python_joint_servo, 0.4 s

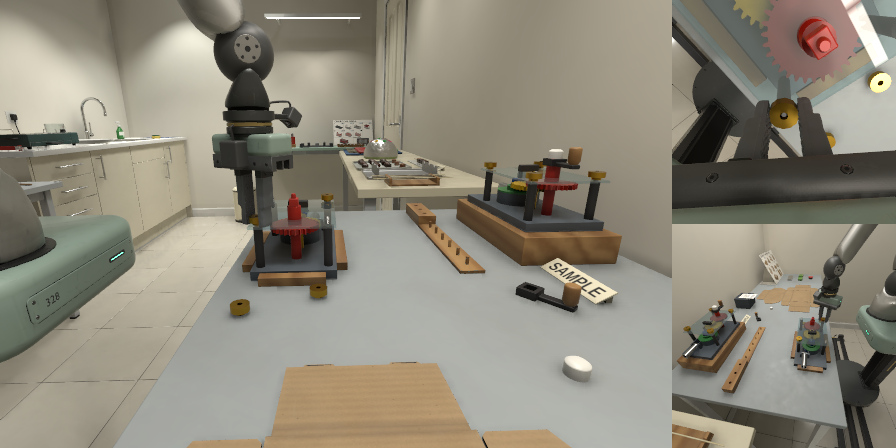R joints -19 12 -1 136 1 32 -39, 361 104 896, 0 0 -100, 83 -55 0, 22. Torso joints 492. Base. Camera 451 -409 1029, 5 96 -28, 100 -6 -1
arm.servo_j([-0.333, 0.211, -0.024, 2.377, 0.014, 0.555, -0.688])
arm.gripper.move(0.022)
torso.move(0.492)
base.move(0.000, 0.000, 0.000)

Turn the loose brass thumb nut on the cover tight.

arm.servo_j([-0.485, 0.216, -0.188, 2.375, 0.081, 0.555, 0.205])
arm.gripper.move(0.017)
